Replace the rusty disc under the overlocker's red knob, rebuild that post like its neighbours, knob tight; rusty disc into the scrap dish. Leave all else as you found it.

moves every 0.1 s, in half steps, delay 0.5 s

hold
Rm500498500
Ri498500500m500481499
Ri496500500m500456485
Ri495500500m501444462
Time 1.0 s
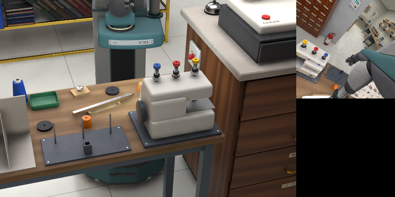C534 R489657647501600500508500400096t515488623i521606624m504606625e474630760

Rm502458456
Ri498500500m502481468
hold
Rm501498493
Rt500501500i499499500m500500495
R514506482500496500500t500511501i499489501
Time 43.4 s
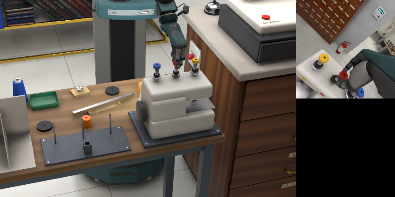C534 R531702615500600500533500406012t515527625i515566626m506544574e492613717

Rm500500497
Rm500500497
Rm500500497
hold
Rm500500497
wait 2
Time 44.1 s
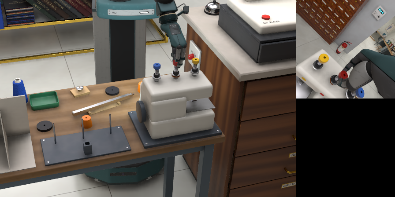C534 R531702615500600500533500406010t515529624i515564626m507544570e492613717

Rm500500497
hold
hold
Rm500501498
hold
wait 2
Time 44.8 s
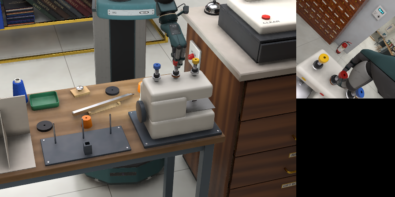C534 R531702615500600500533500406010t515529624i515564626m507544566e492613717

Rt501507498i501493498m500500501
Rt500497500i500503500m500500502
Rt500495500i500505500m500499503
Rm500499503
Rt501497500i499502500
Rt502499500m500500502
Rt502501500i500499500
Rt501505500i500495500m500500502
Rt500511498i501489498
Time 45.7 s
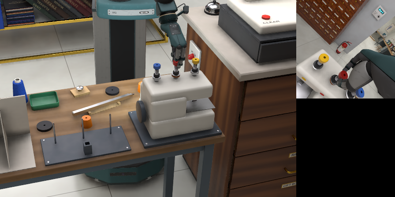C534 R531702615500600500533500406015t515526624i515567626m507544565e492613717

Rt500515497i502485497
Rt497513497i502486497
hold
Rt496512497i503487496m500501501
Rt496513497i504486496
Rt495514497i505486496
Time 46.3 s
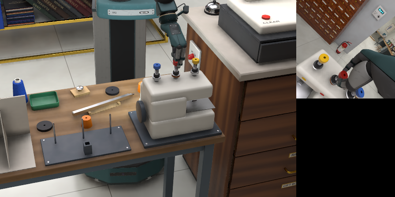C534 R532702615500600500533500406011t517529624i515565626m507544568e492613717

Rt496515497i505486496
Rt497516497i504485496
Rt499517498i502485496
Ri500485496
Rt496504500i503498500
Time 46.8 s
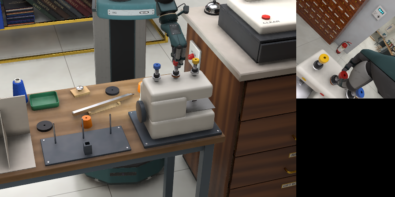C534 R532702615500600500533500406010t512529624i519564626m507545569e492613717

Rt495500500i504501500
Rt496498500i504503500
Rt500496500i501505500
Rt507493500i494507500
R500500500t514492500i487508500
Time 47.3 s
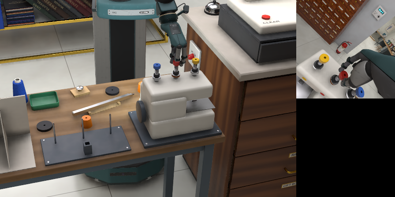C534 R532702615500600500533500406002t502534625i528558626m507545569e492613717

Rt516494500i485506500
Rt511499499i490500500
Rt505507498i496492499
Rt502513497i501486497
Rt501514497i502486497m500500501
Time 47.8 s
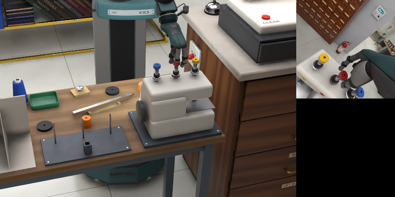C534 R531702615500600500533500406012t506528625i525566626m507545569e492613717

Rt497512498i502487497
Rt497512497i503487496
Rt496512497
Rt497514497i504486496
Rt497515497i504486496
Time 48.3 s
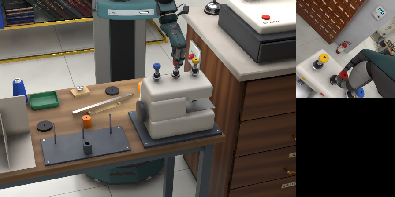C534 R531702615500600500533500406010t517529624i515564626m507545569e492613717

Rt498516497i504486496
Rt500516497i503485496
Rt501516498i501485496
Rt503515498
Rt497501500i503500500
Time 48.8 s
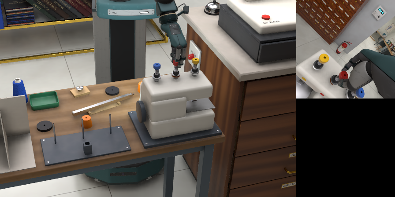C534 R532702615500600500533500406009t509530624i520563626m507545570e492613717

Rt496498500i505503500
Rt498496500i503505500
Rt504494500i497507500
Rt511492500i489508500
Rt516493500i485506500
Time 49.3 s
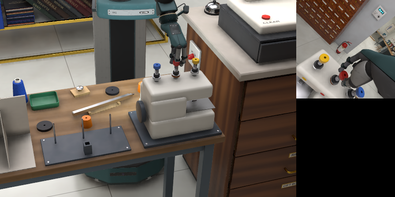C534 R532702615500600500533500406002t501534624i528558626m507545570e492613717

Rt513497500i488502500
Rt507504499i494496499
Rt503511498i500489498
Rt501515497i502485497
Rt498512497
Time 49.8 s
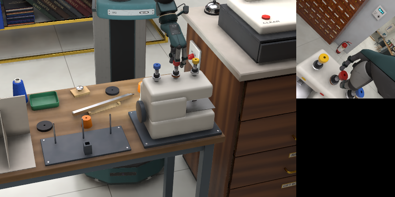C534 R531702615500600500533500406015t509526625i521567626m507545570e492613717

hold
Rt498512497
Rt498512497
Ri503487496
hold
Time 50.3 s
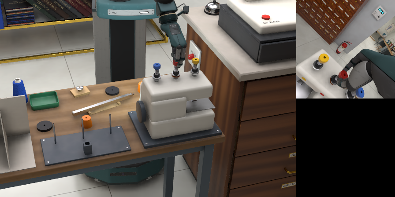C534 R531702615500600500533500406010t516529624i516564626m507545570e492613717

hold
Rt500513497i502487496
hold
Rt500499500i501501500
Rt501496500i501504500
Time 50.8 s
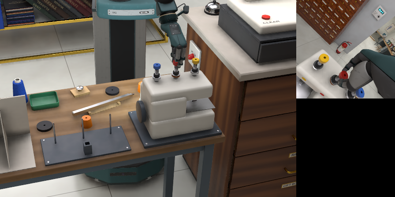C534 R532702615500600500533500406010t512529624i517564626m507545570e492613717

Rt500496500i500505500
Rt501497500i499503500
Rt504498500i497502500
Rt505499500i495501500
Rt506499500
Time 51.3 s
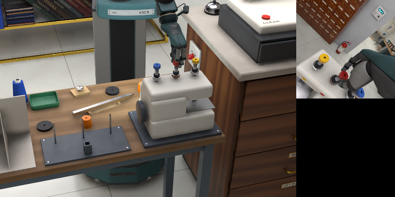C534 R532702615500600500533500406012t511527624i520565626m507545570e492613717

Rt503503500i498497500
Rt501509499i500490499
Rt501515497i502485497
Rt497513498i502486497
hold
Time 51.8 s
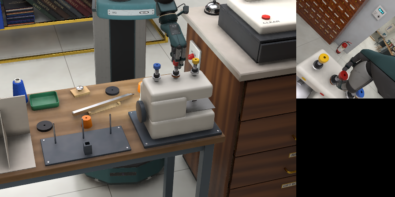C534 R531702615500600500533500406017t515524624i515569626m507545570e492613717

hold
Rt499512497
hold
hold
hold
